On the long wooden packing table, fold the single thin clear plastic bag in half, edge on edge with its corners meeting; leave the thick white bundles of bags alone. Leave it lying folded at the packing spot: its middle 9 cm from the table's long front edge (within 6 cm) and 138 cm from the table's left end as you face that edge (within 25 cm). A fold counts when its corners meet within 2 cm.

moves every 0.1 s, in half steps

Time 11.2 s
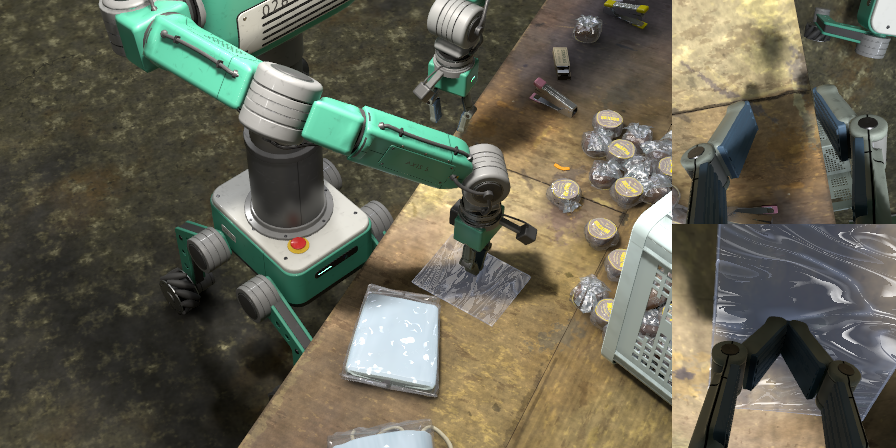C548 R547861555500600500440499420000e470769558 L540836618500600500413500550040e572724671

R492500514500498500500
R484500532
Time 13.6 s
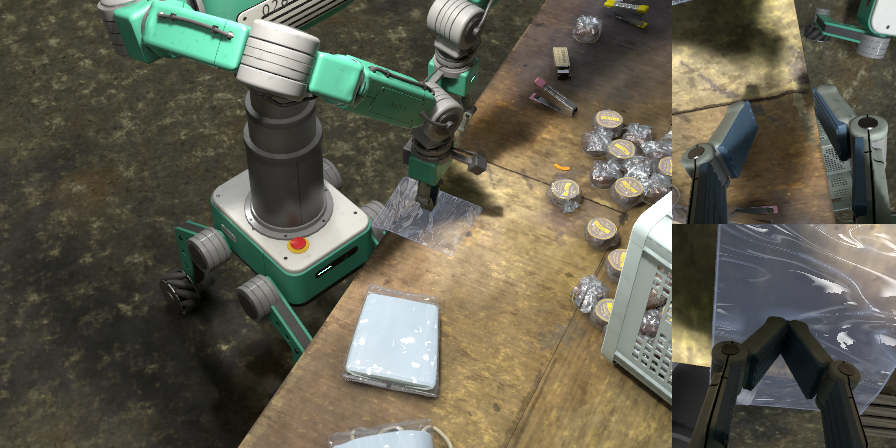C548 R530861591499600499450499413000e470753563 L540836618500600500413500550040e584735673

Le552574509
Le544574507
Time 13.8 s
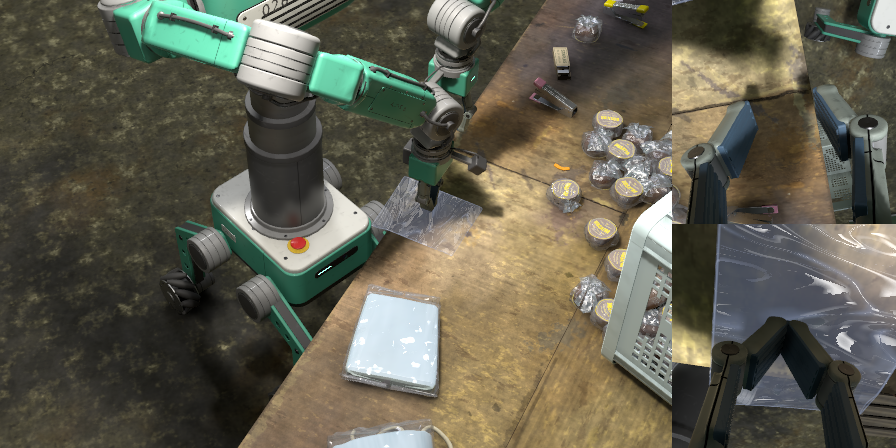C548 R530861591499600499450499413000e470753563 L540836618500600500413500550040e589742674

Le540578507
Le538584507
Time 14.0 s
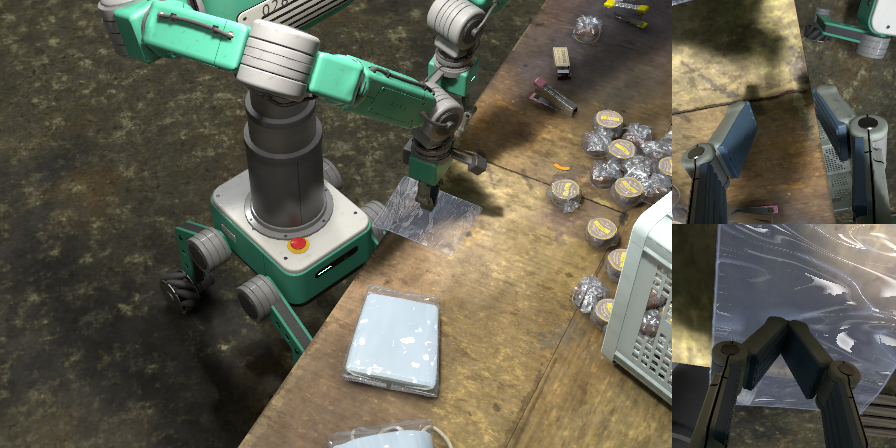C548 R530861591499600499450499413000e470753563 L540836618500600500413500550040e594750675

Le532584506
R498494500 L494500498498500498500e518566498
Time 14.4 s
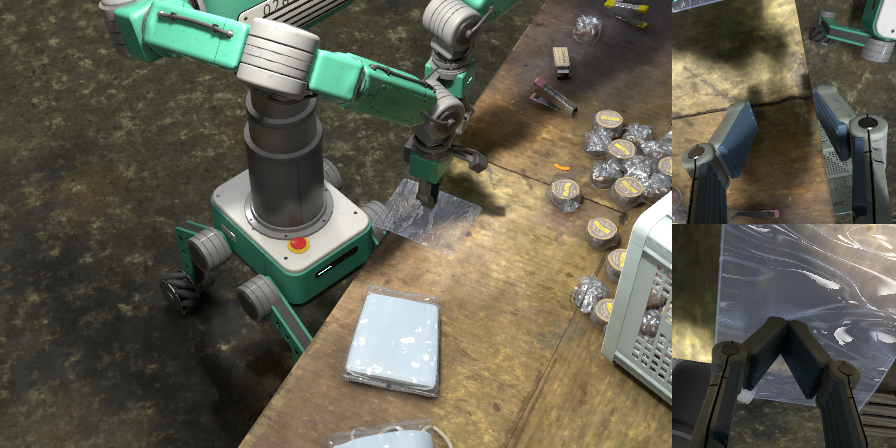C548 R530859591500600500450500413000e470753563 L538837617502600497413504550040e597763675

R506476482518500488500 L446514469484502482500e457492435
R510488470530500484500 L431520459480502476500e445492419
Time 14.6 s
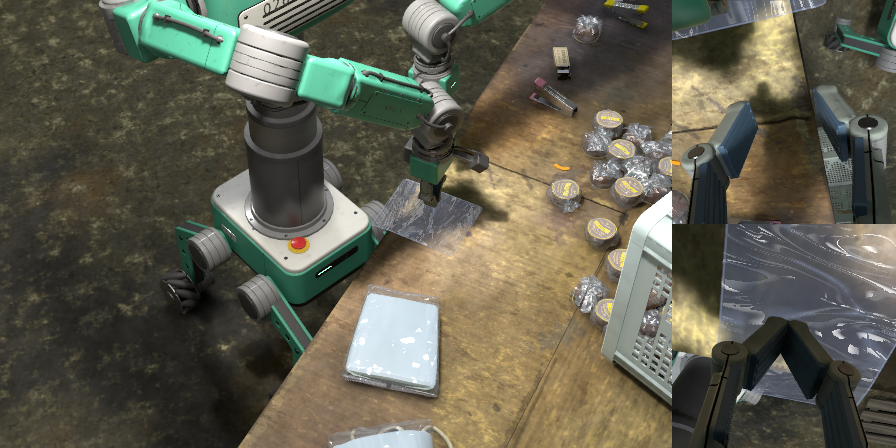C548 R531857590503600505450506413000e466753559 L534839615507599492414510550039e593762668

R513494464534500481500 L425524451476502474500e429498409
R515496464534500479500 L429524455476502476500e423498415
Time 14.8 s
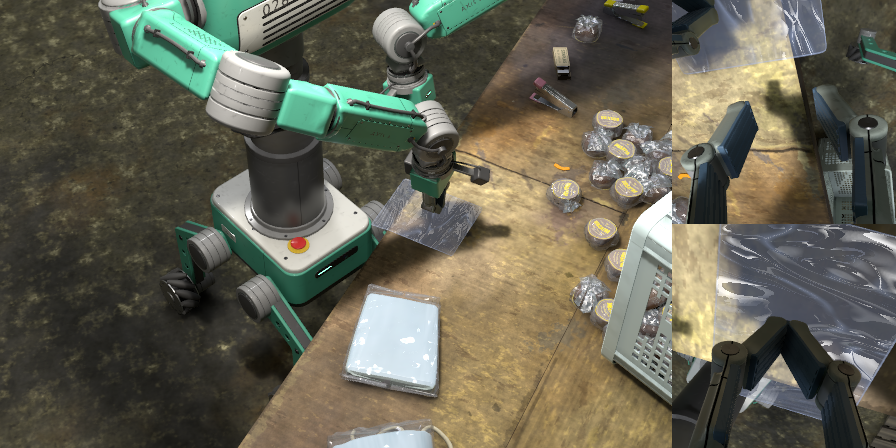C548 R533857586509598517451520415000e459758552 L526841609517597484416523549040e586761658

R518494468532500480500 L444522467476502478500e429502431
R518494468532502482500 L460520477476504478500e437506445
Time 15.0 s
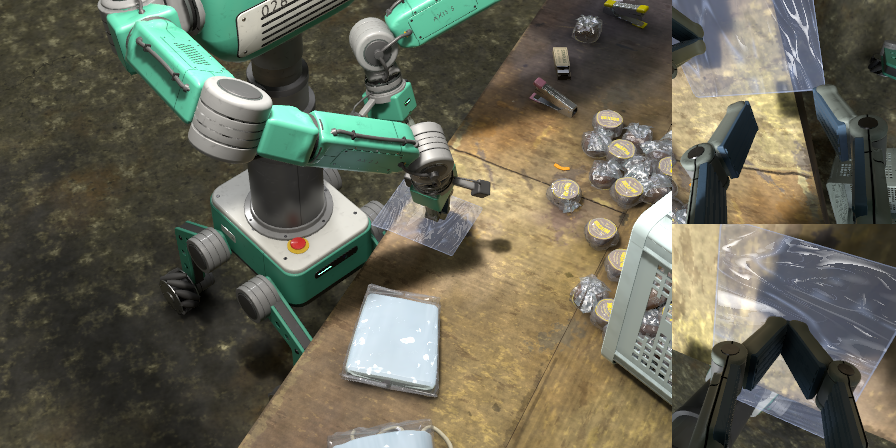C548 R535856581518593532454536419000e453765546 L518845604526593473420536547040e577761650

R518494468534502481500 L470518482474506478500e441508453
R517496466534500479500 L476518484474506476500e443508457
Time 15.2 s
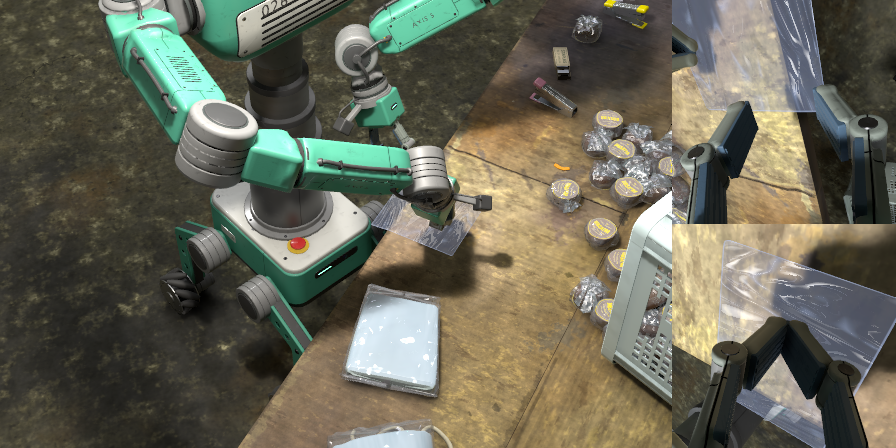C548 R536856578523589540455546424000e448773542 L516846603532589466423545545040e571762645

R517496466532500480500 L478520484474506476500e437516457
R518496470532500482500 L480522486474508476500e443524461
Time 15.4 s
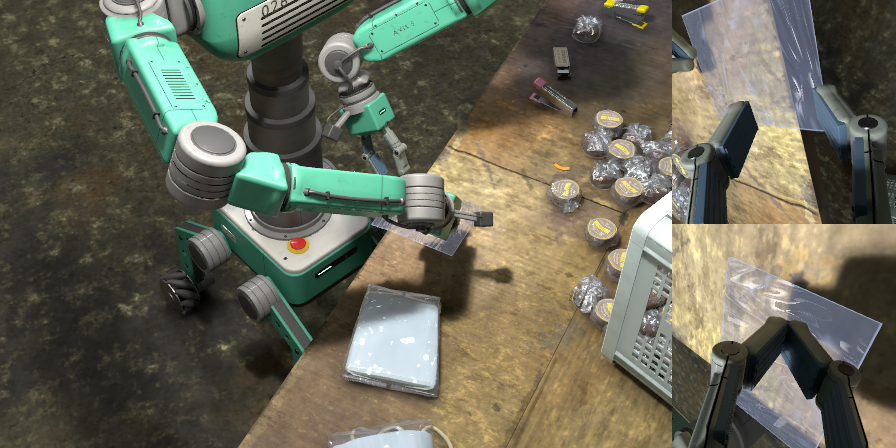C548 R539856573530579553460561432000e443781540 L513850600540580455430558541040e564763640

R516498474530500482500 L482522488472508476500e449536465
R512504480524502486500 L484526488474506476497e441540465
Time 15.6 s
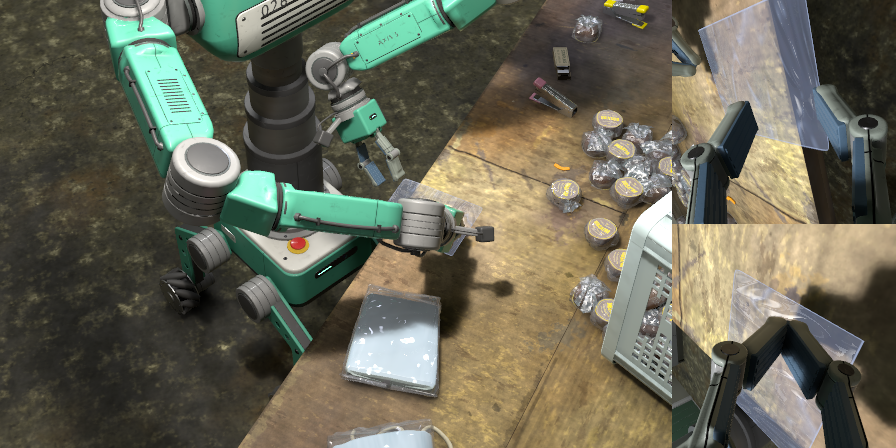C548 R540856571534573559463569437000e441789539 L512852599544574448435566538040e559767636

R508512490 L486534488480504476500e436540467
R504516498502500498500 L490536492486502480494
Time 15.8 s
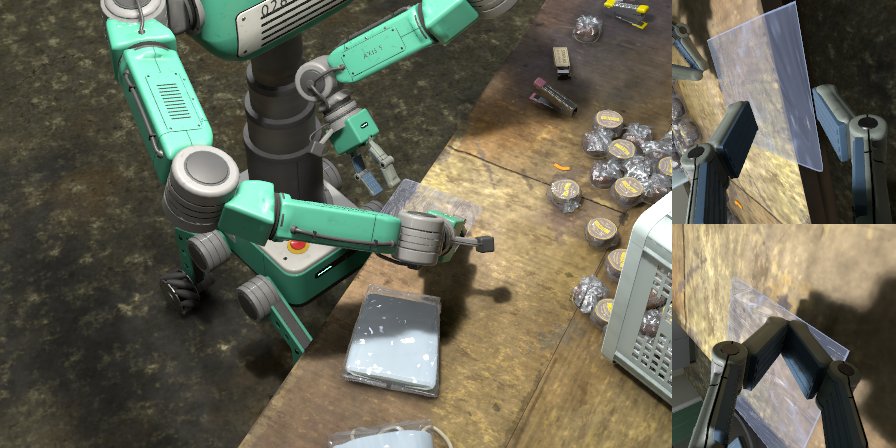C548 R541858569537568563465573441000e440793539 L510857597550563441443576533037e552771633

R500518502 L494532496490502484500
R500512504 L498520498494500490500
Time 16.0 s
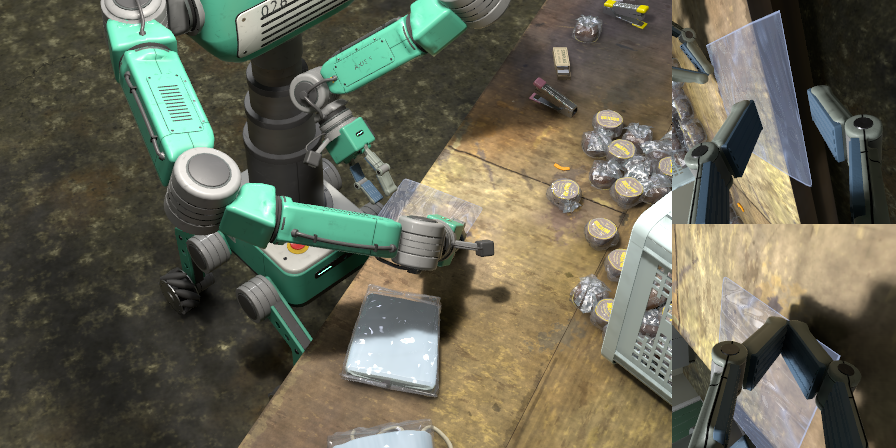C548 R541860569537568563465573441000e441795540 L509859597553559439447579531034e546774630

R500504504 L500508502
L500500502498500500500
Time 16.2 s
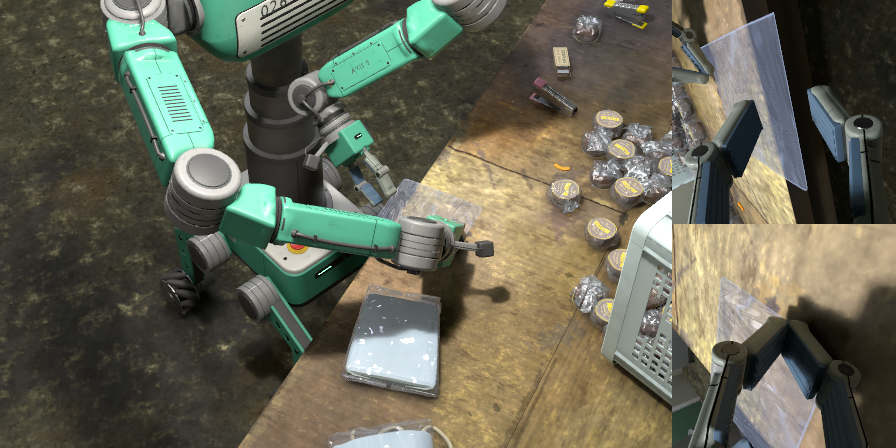C548 R541860569537568563466573441000e441795540 L509861596554558439448580530034e545775630

hold
hold
hold
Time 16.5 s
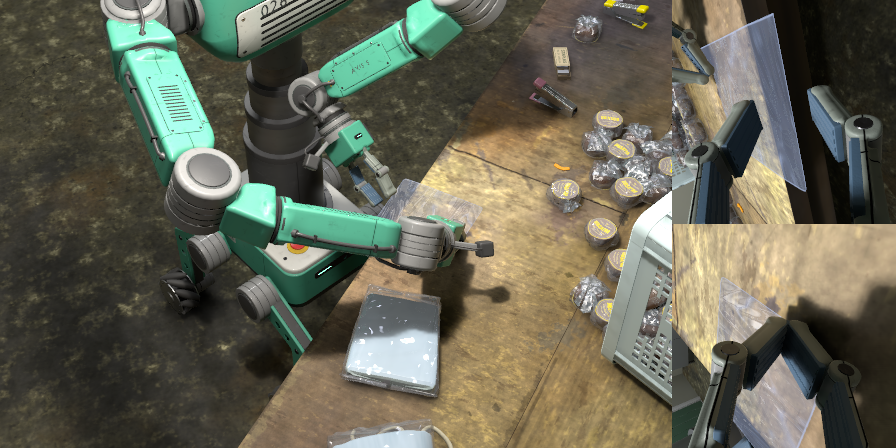C548 R541860569537568563466573441000e441795540 L509861596554558438448580530034e545775630

hold
L502496504
L504496504
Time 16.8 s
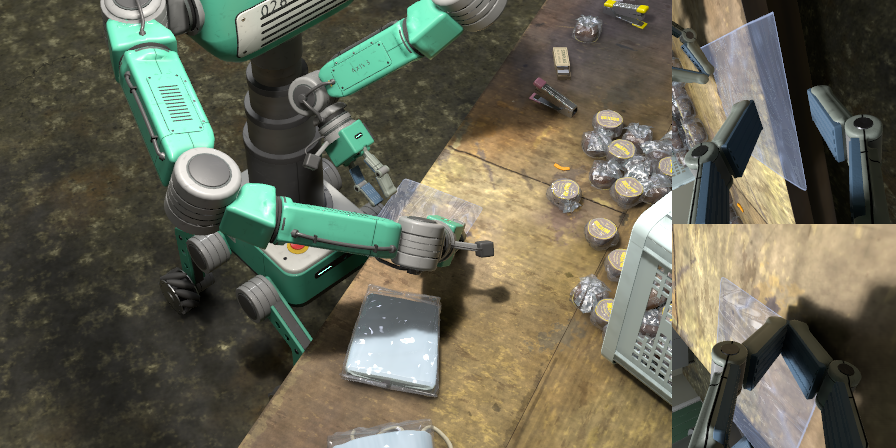C548 R541860569537568563466573441000e441795540 L509861597554558438448580530034e545775630

hold
hold
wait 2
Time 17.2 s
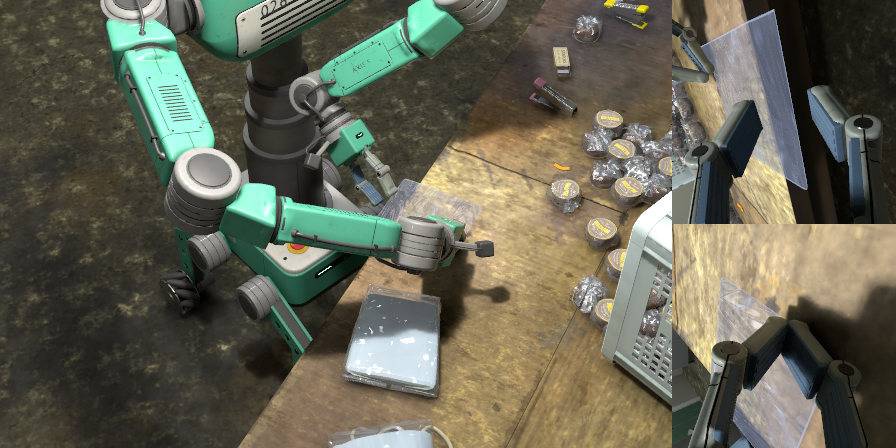C548 R541860569537568563466573441000e441795540 L510861597554558438448580530034e545775630

L510502500500500498497
L520506498498500496494
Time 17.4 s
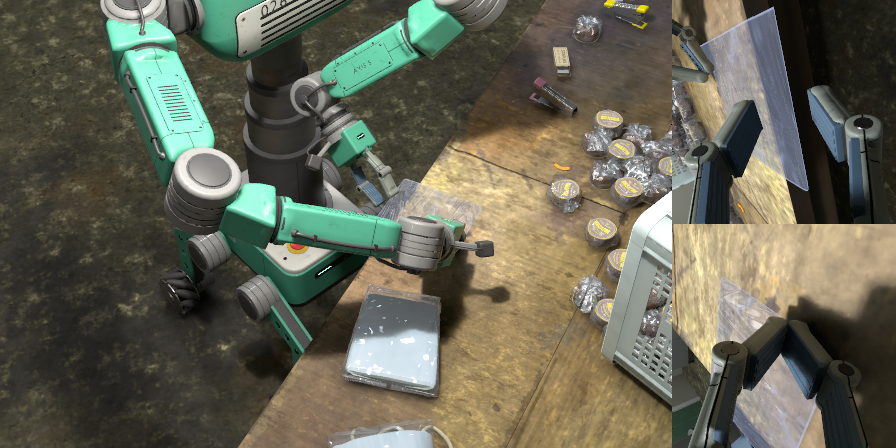C548 R541860569537568563466573441000e441795540 L511861596554557438449581530033e545775630

L524506496498500496500
L522504498498500496500
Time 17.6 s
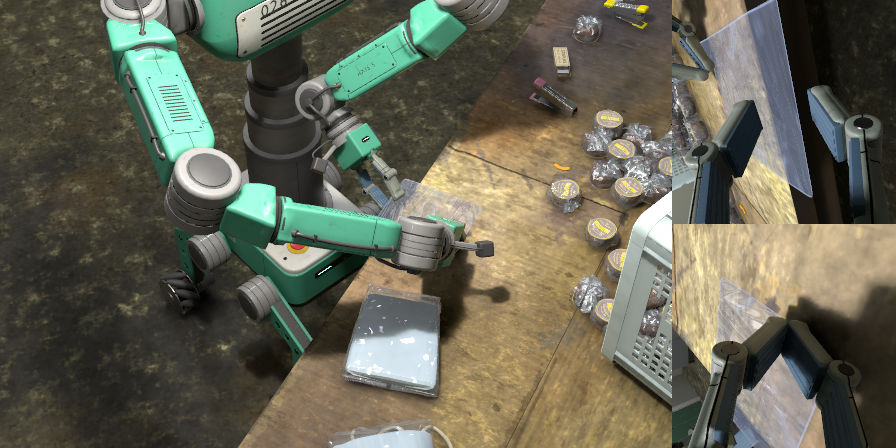C548 R541860569537568563466573441000e441795540 L513862596555556438450582529029e546775630

L514502500
hold
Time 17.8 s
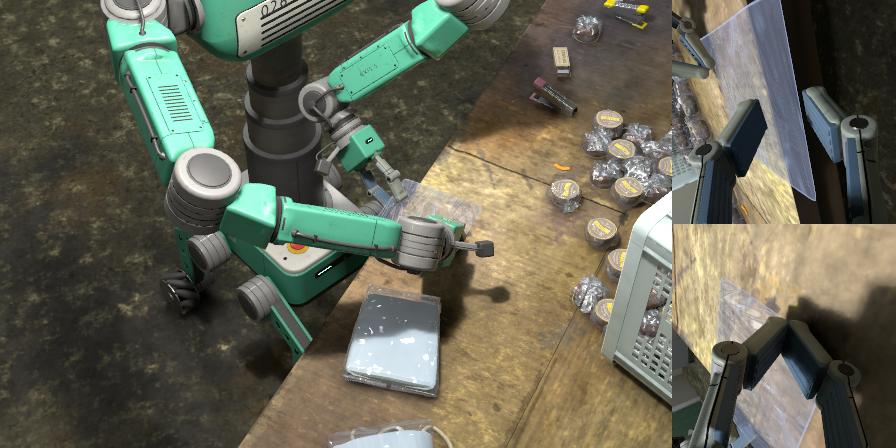C548 R541860569537568563465573441000e441795540 L515863596555555437451582529028e546775630

hold
L500498502500500500484
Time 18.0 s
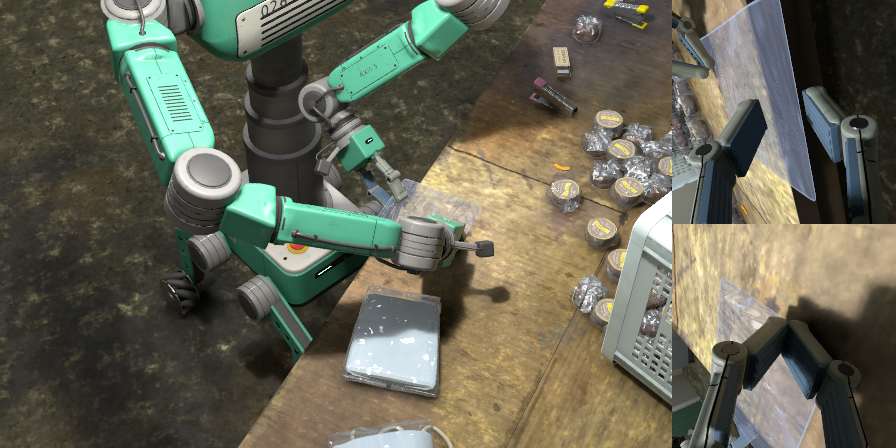C548 R541860569537568563466573441000e441795540 L515863596555555438451582529028e546775630

hold
hold
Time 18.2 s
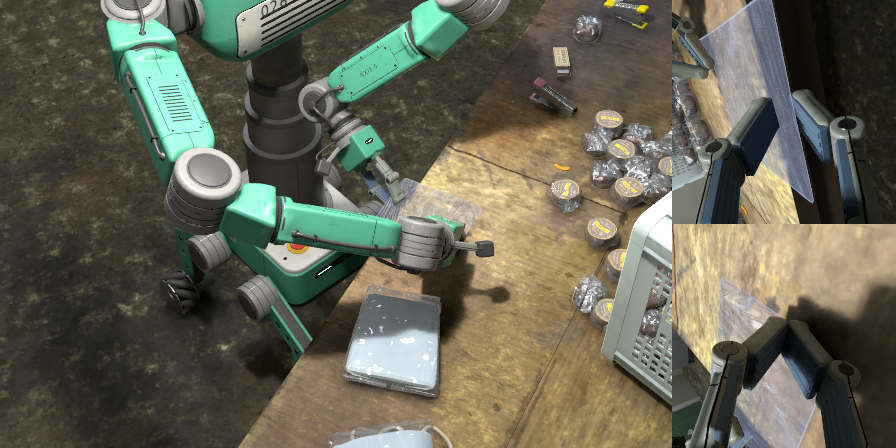C548 R541860569537568563466573441000e441795540 L515863595555555438451582529011e546775630

hold
L500496502500500500488
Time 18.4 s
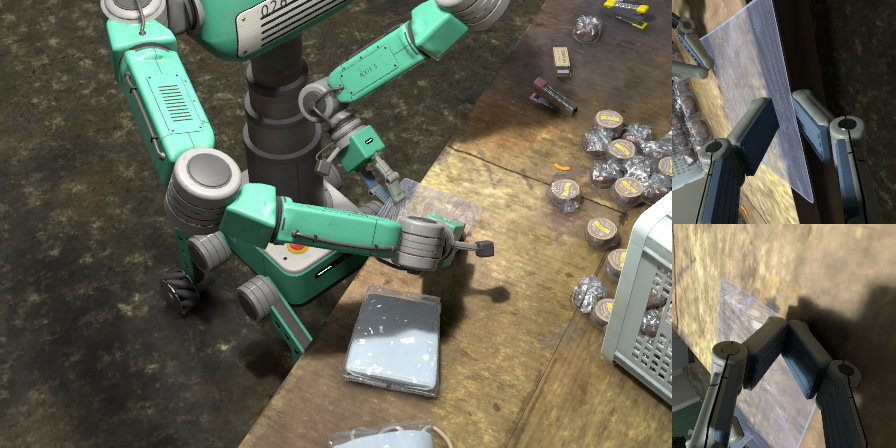C548 R541860569537568563466573441000e441795540 L515863595555555438451582529007e546775630

hold
hold
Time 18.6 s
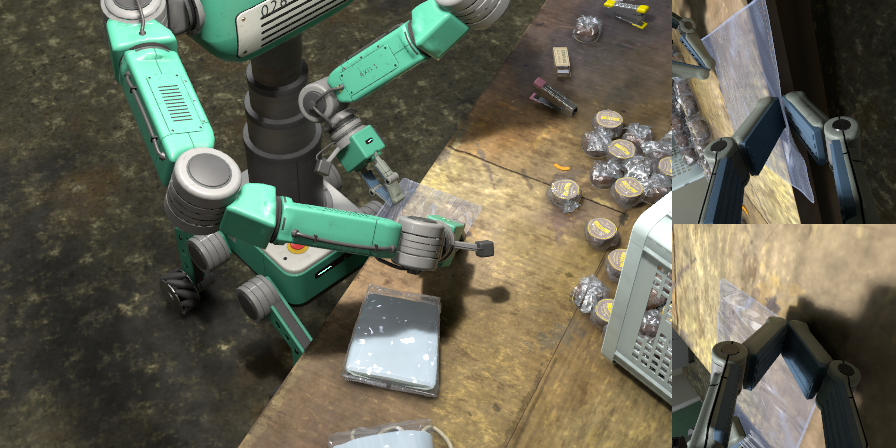C548 R541860569537568563466573441000e441795540 L515863595555555438451582529003e546775630

R500500502
L500496502
L500484502500500504500
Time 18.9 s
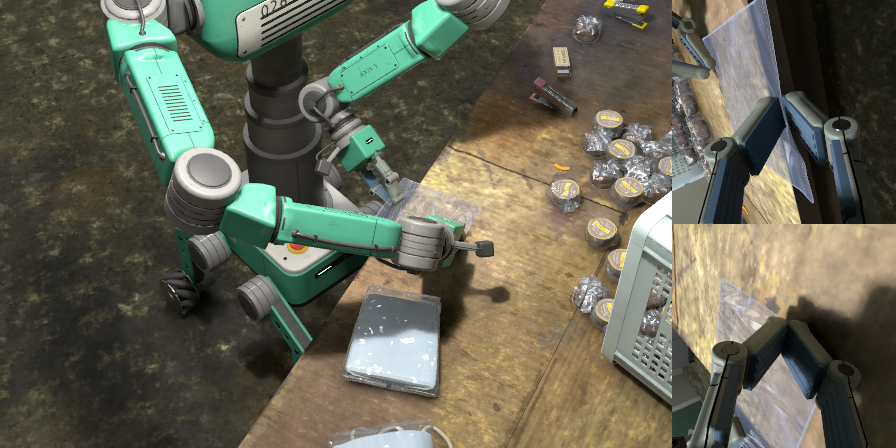C548 R541860569537568563466573441000e441795540 L515862595555555438450582529003e546775630

L502470500502500508500e528484512
L508460498506500510500
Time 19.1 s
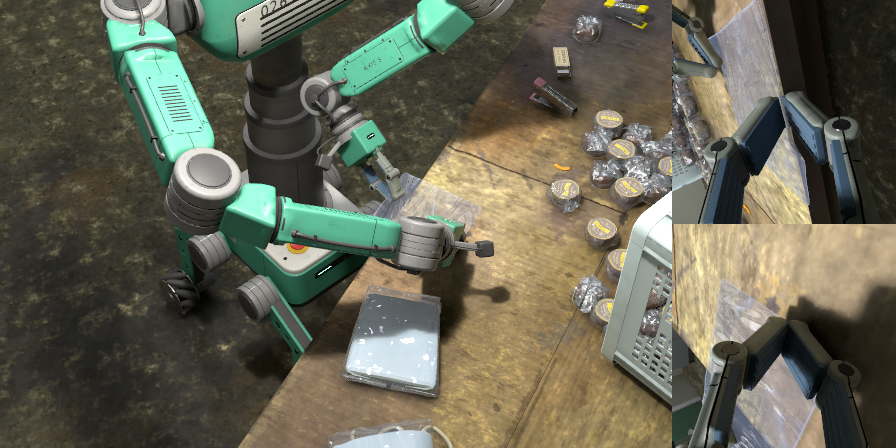C548 R541860569537568563466573441000e441795540 L515859595553558438448580530003e549773631

L512458496506500512500
L514460496510500518500
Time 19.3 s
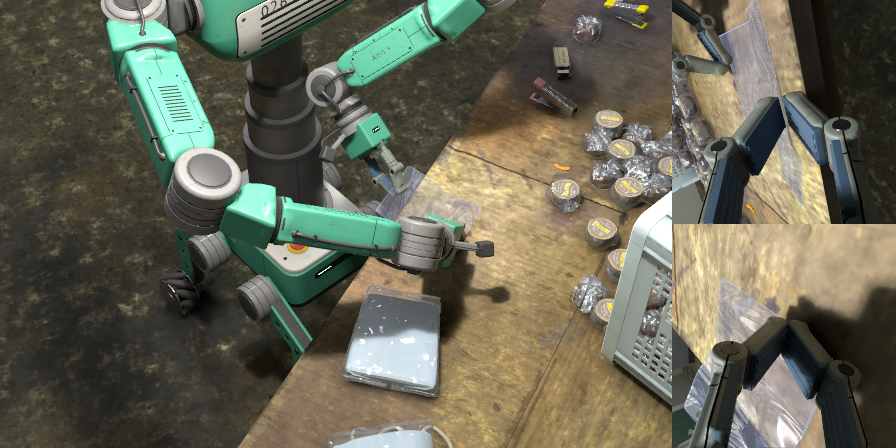C548 R541860569537568563466573441000e441795540 L516854594550562440444576532003e553769634

L516466494514500526500
L520470492518500530500
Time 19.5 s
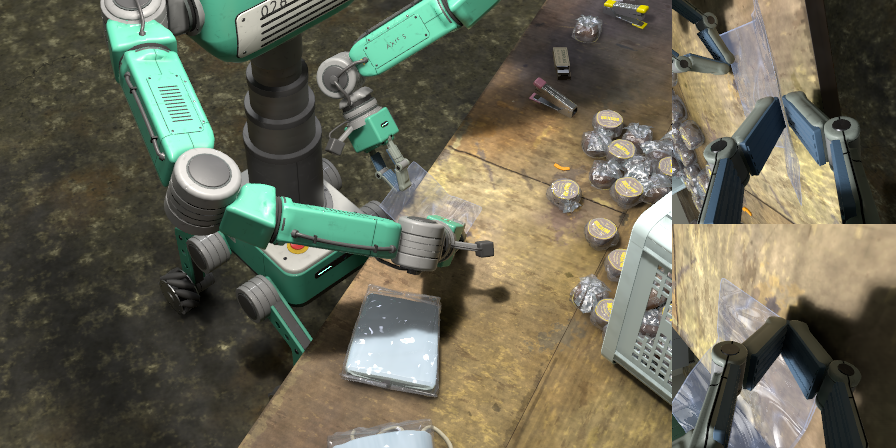C548 R541860569537568563466573441000e441795540 L517852594546569443438570535003e560765637

L520472490518500532500
L520474490519500534500e577490553
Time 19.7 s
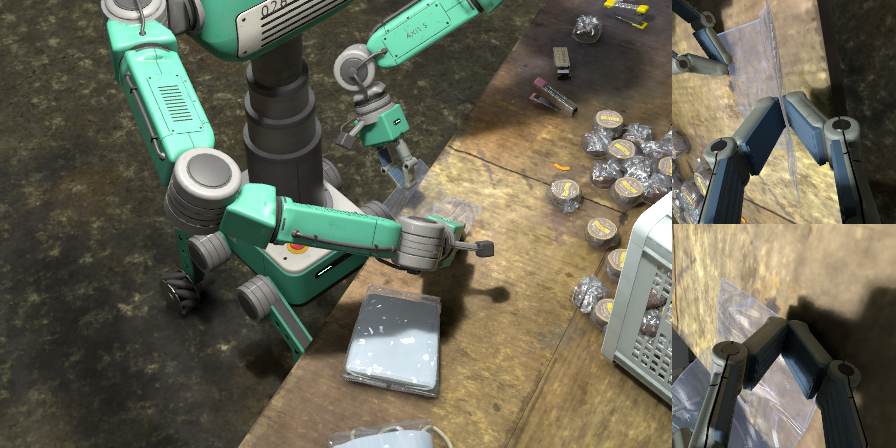C548 R541860569537568563466573441000e441795540 L520848592535579450429557541003e567762642

L520478490519500534500
L522482490519500534500
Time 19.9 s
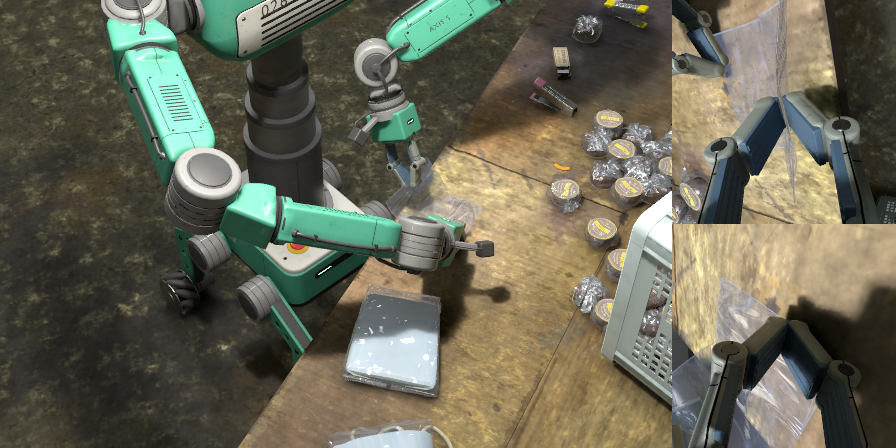C548 R541860569537568563466573441000e441795540 L522847591525586456423545545003e575761648

L520484492519500534500
L520488492519500534500
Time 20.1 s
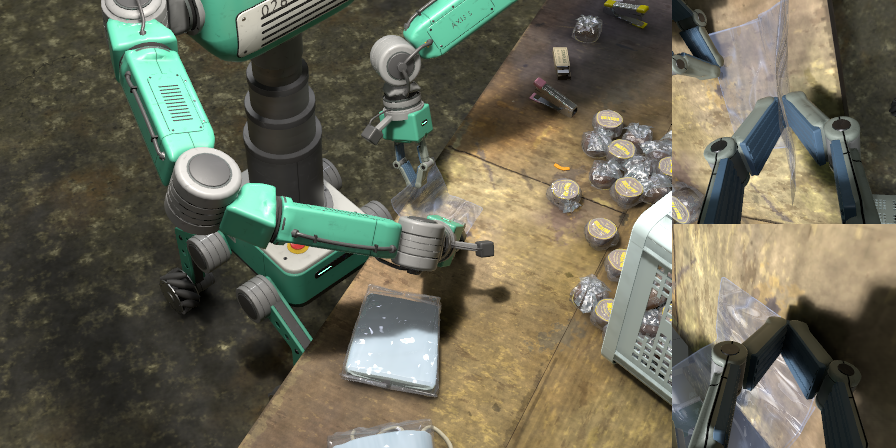C548 R541860569537568563466573441000e441795540 L524845590513592462418532547003e580761653

L520490490519502534500e543524537
L520492490519502534500e538532533
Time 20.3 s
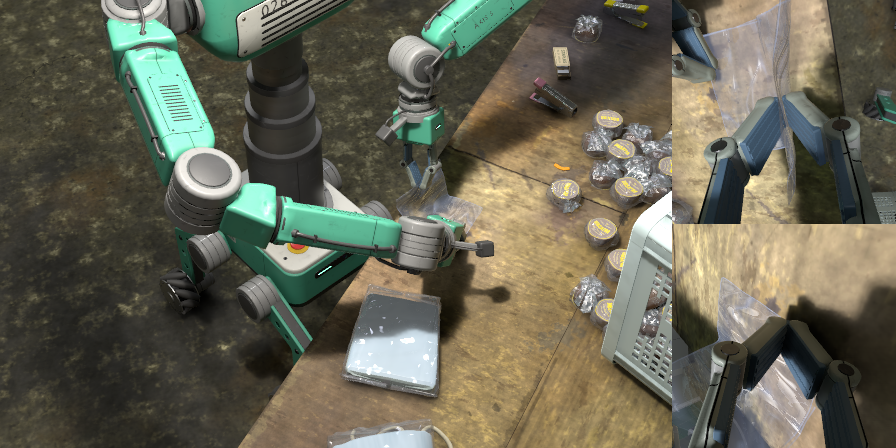C548 R541860569537568563466573441000e441795540 L526845589505594467416521549003e585763657

L522492490519500534500e532538528
L522496492518500532500
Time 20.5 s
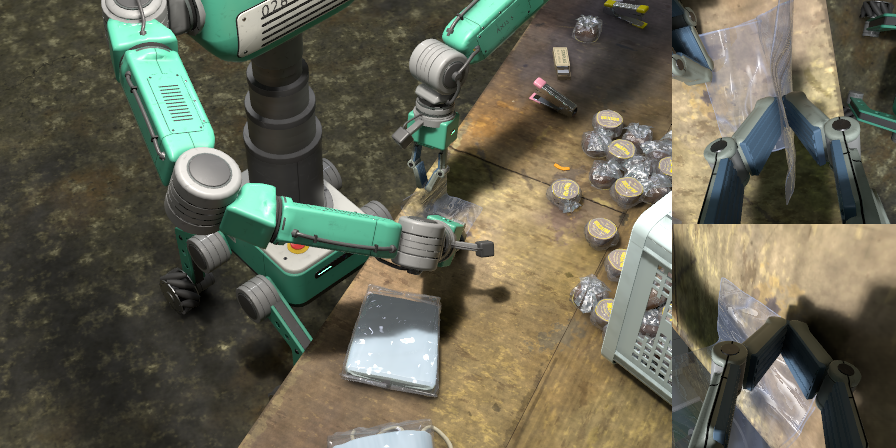C548 R541860569537568563466573441000e441795540 L529844587490596475414504550003e588767660

L520498492518500532500
L520498490519500534500
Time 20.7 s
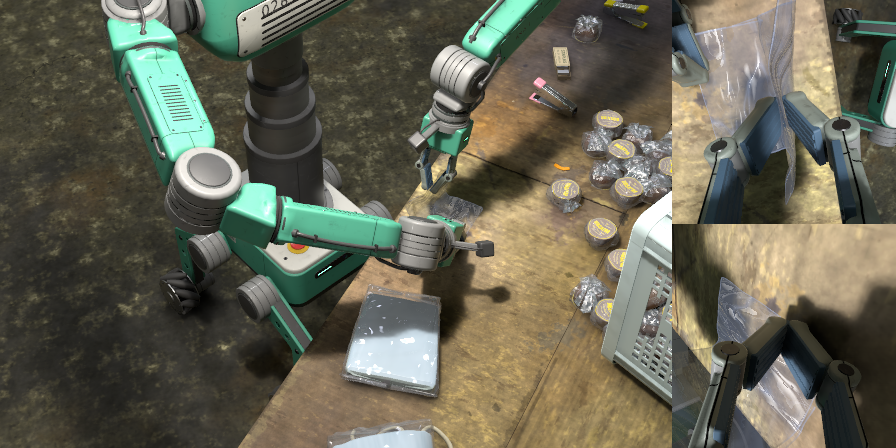C548 R541860569537568563466573441000e441795540 L531844586478596482414490550003e591770662

L520500490519500534500
L520502492519500534500e506560502
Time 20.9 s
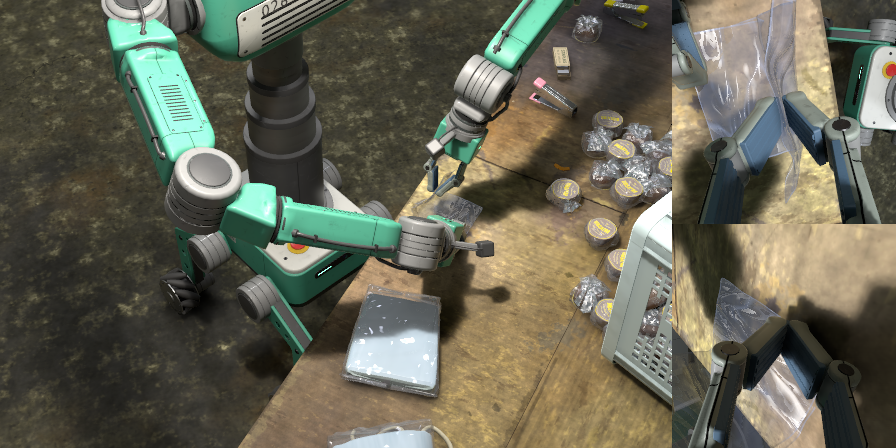C548 R541860569537568563466573441000e441795540 L533844585469594487415479549003e592775663

L520504492518500532500
L520508492518500532500
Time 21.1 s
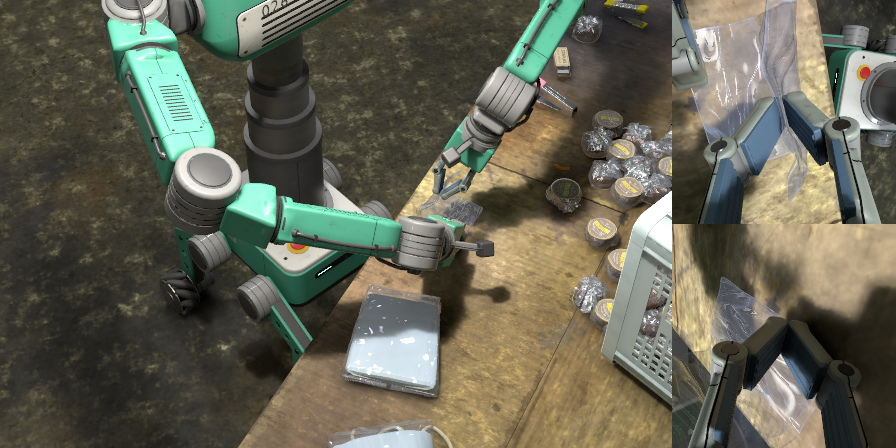C548 R541860569537568563465573441000e441795540 L536845583455589495420462547003e593781663

L518508490518500532500
L516512492518500532500
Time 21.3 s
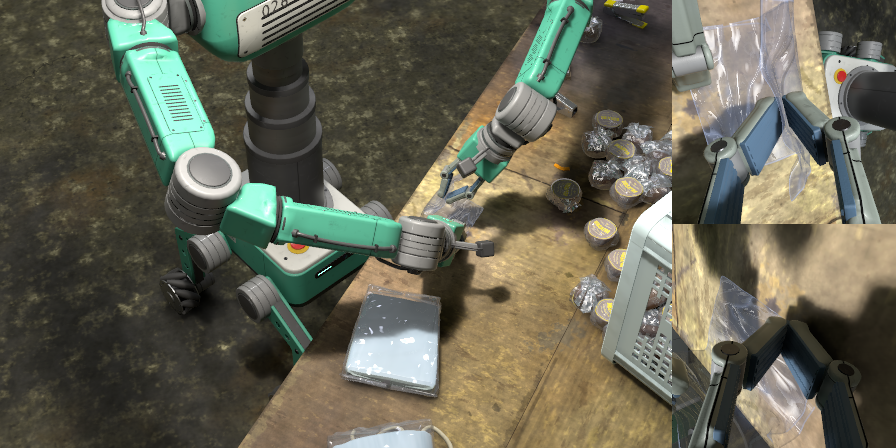C548 R541860569537568563465573441000e441795540 L537846582445583502425450544003e592786662

L516512492518500532500
L516514494514500528500
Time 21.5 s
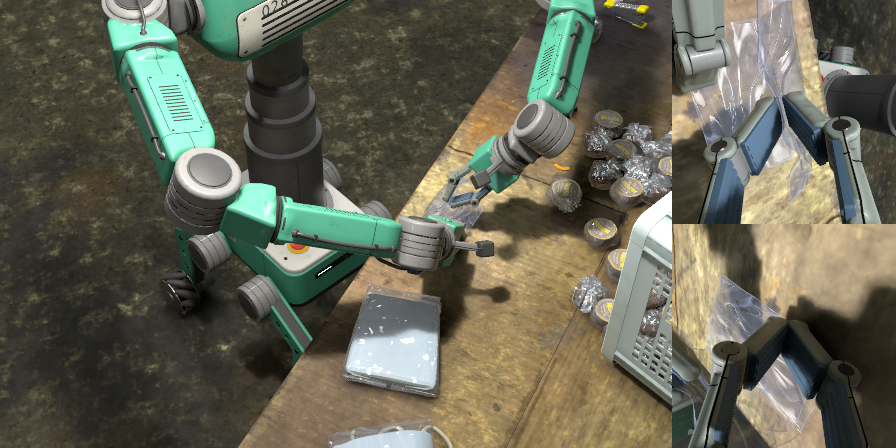C548 R541860569537568563465573441000e441795540 L539848581435576507432439540003e590791661

L512512494510500520500
L506508498506500510500
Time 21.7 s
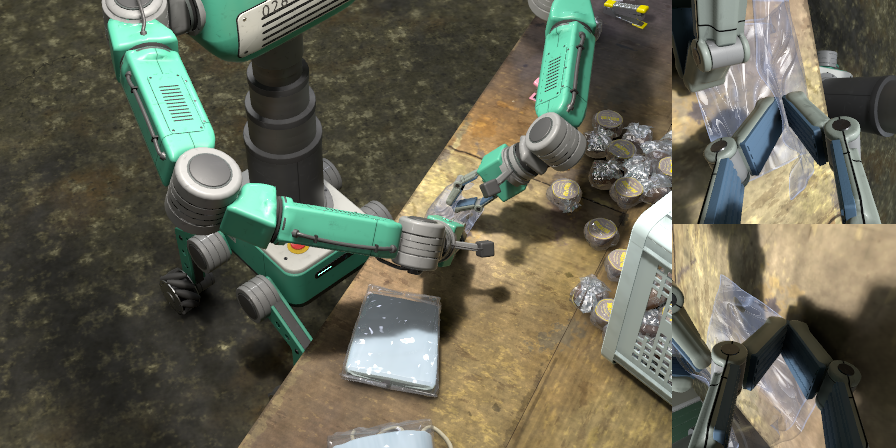C548 R541860569537568563465573441000e441795540 L541849580431571509436433538003e588795659

hold
hold
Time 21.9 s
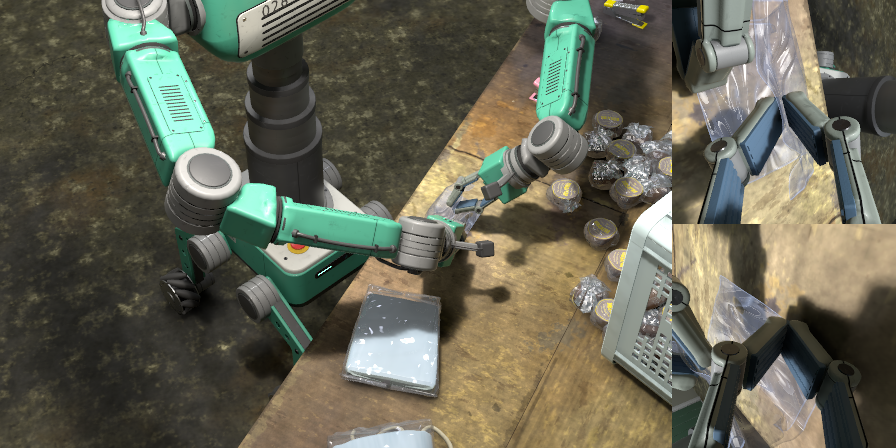C548 R541860569537568563465573441000e441795540 L540850580430571510436433537003e587795658

L500496502500500500500
hold
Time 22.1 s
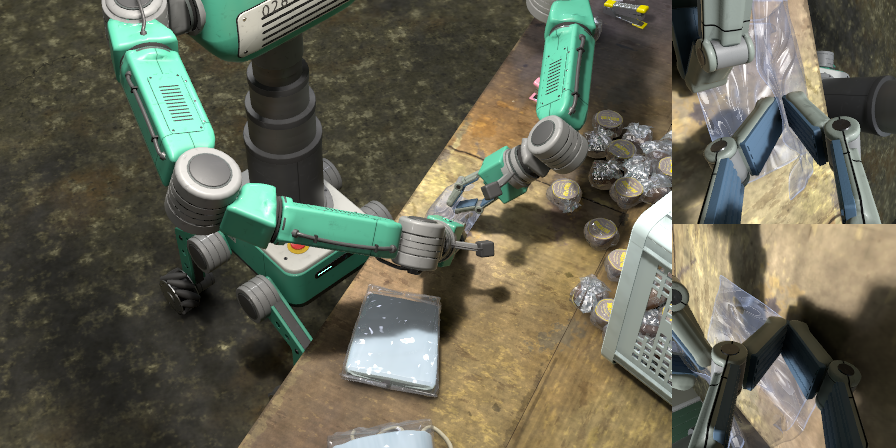C548 R541860569537568563466573441000e441795540 L541850580430571510436432537003e587795658

L500498502
hold
hold
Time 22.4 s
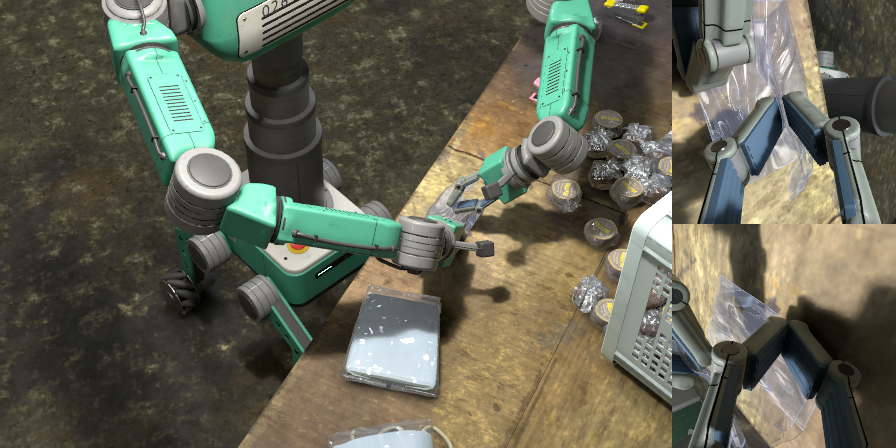C548 R541860569537568563466573441000e441795540 L541850580430571510436432537003e587795658

R502490498
R504480490
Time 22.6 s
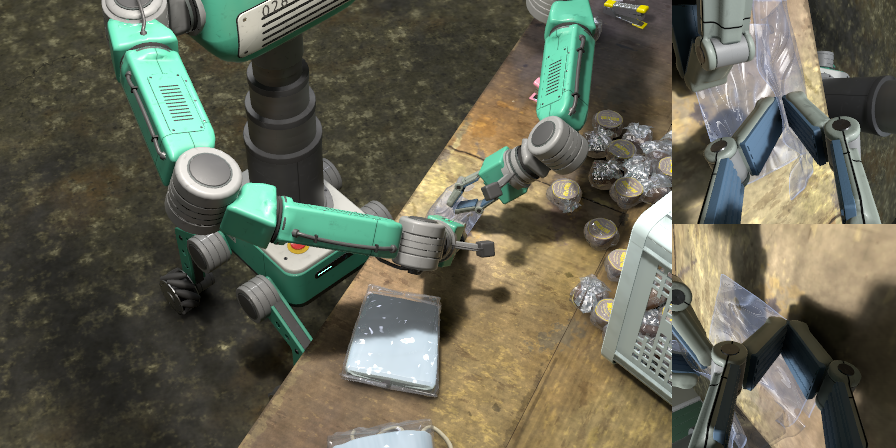C548 R541859569537569563465573441000e441795540 L541850580430571510436432537003e587795658

R508470472
R505464458
